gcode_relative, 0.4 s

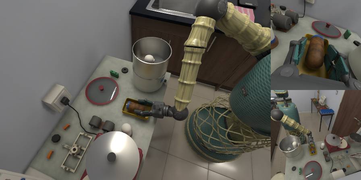R 785 115 55, 90 -21 -38, -23 -97 0, 59. Camera 784 465 805, 4 -53 -85, -100 -9 0

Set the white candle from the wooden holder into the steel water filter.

G91 G1 X-2.4 Y4.3 Z39.3 A-0.6 B2.2 C2.0 S63.9
